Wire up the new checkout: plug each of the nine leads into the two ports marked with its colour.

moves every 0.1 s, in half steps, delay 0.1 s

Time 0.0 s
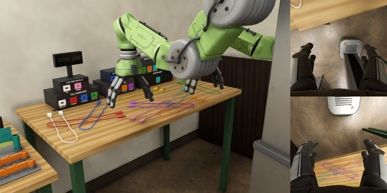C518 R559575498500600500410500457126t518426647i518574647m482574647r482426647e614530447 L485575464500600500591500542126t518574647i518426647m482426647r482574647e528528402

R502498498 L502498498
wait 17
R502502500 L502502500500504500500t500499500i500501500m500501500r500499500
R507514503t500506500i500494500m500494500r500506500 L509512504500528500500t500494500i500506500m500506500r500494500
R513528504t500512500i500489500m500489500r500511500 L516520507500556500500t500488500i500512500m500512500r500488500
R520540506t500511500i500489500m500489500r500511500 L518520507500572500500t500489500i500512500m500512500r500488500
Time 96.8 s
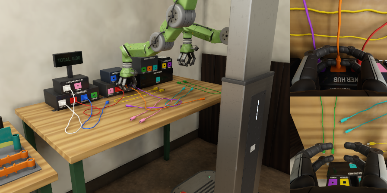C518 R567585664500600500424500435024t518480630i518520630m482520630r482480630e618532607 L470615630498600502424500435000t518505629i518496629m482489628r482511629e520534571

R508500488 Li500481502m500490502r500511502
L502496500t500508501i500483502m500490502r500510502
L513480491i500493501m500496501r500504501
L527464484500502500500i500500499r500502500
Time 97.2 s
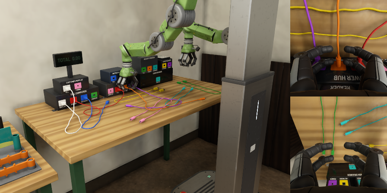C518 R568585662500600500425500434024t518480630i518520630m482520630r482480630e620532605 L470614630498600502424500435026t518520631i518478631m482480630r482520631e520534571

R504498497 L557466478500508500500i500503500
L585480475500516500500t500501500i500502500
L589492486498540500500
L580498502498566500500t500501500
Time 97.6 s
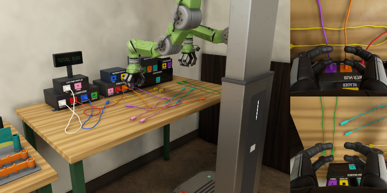C518 R569585662500600500425500434024t518480630i518520630m482520630r482480630e620532605 L483608626498600503419500442025t519520630i518479631m482479631r482521631e529538564

L567500517498578500500
L557500521498580500500
L551500522498580498500
L550500525498580498500
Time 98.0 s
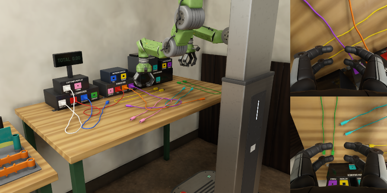C518 R568585662500600500425500434024t518480630i518520630m482520630r482480630e620532605 L497608630498600502400498495025t519521630i518479631m482479631r482521631e535540561

L550500527500578498500
L554502524498578498500
L558506525498576500500
L560510525500568500500
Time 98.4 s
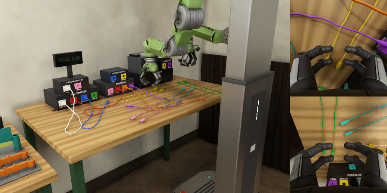C518 R569585662500600500425500434024t518480630i518520630m482520630r482480630e620532605 L507609635500600501414499551025t519521630i518479631m482479631r482521631e537540563

L555514518500546498500
L543514510500526498500
L523510504500512500500
hold
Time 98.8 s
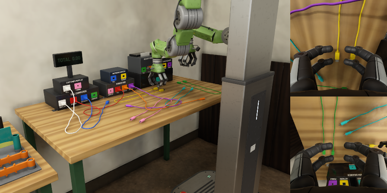C518 R569585662500600500425500434024t518480630i518520630m482520630r482480630e620532605 L518612639500600500434500575025t519521630i518479631m482479631r482521631e540540566

hold
hold
L504516501500502500500
L509534502500506500500t500497500i500503500m500503500r500497500
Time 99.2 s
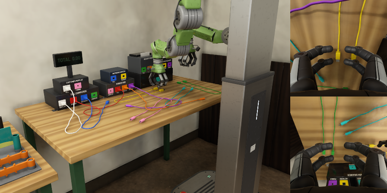C518 R569585662500600500425500434024t518480630i518520630m482520630r482480630e620532605 L518612639500600500434500575025t519521630i518479631m482479631r482521631e540540566

L509542502t500497499i500505498m500505498r500495498
L502538502t500490495i500516492m500516492r500484492
L500528498t500499499i500504498m500504498r500497498
L499516496t500493497i500512495m500512495r500489495
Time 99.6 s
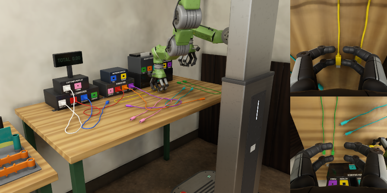C518 R569585662500600500425500434024t518480630i518520630m482520630r482480630e620532605 L519621640500600500436500577010t519514628i518488627m482486627r482513627e540541568

L501512496t500504503i500492504m500495504r500506505
Lm500494505r500507506
Lm500493505
Li500496502m500495503r500505503
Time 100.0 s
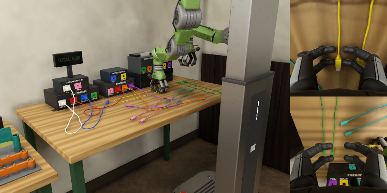C518 R569585662500600500425500434024t518480630i518520630m482520630r482480630e620532605 L519623640500600500436500577016t519517630i518485629m482484630r482517630e539541568

Lm500496502
Lt500495500i500502500m500501501r500499501
Lt500494500i500505500m500505500r500495500
hold
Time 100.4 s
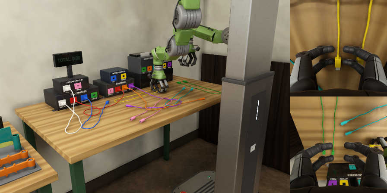C518 R569585662500600500425500434024t518480630i518520630m482520630r482480630e620532605 L519622640500600500436500577016t519515630i518483630m482483631r482518631e539541568

Lt500497500i500505500m500505500r500495500
Lt500498500i500505500m500500501r500500501
Lt500498500i500505500r500501500
Lt500497500i500505500m500499500
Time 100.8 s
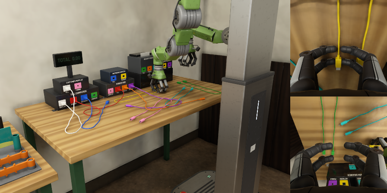C518 R569585662500600500425500434024t518480630i518520630m482520630r482480630e620532605 L519622640500600500436500577006t519511630i518489630m482486631r482514631e539541568

Lt500497500i500505500
Lt500496500i500505500
Li500505500
Lt500496500i500505500
Lt500496497i500509495m500509496r500491496
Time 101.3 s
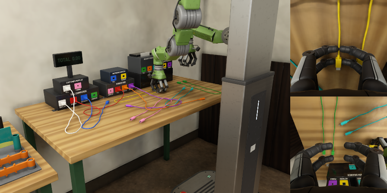C518 R569585662500600500425500434024t518480630i518520630m482520630r482480630e620532605 L519622640500600500436500577000t519508631i518493631m482485631r482515631e540541568

Lt500484487i500524480m500525483r500475483
Lt500476477i500534463m500535468r500465468
Lt500474475i500535460m500537463r500464464
L500496498t499477479i500533464m500537464
